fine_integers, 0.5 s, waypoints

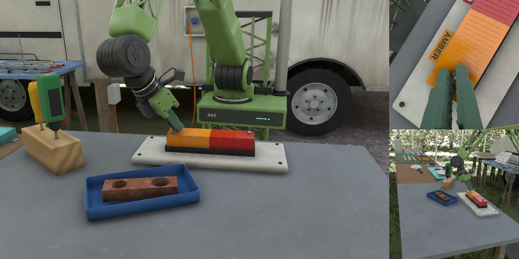R 685 -52 70, -43 38 -82, 67 75 0, 8. Base. Camera 1478 186 383, -91 -23 -35, -24 97 -1
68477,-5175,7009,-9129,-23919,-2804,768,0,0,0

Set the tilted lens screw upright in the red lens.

68443,-5024,7004,-10070,-26491,-1670,0,12,-7,0
